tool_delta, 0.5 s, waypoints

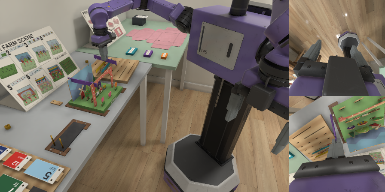R -202 427 912, 1 100 1, -52 2 -85, 2. L 224 289 279, 0 100 0, -55 0 84, 94. Base. Camera 595, 0 59 81, 100 0 0

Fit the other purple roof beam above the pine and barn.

R497550496498500477498 L500500500500500500500 B500500500
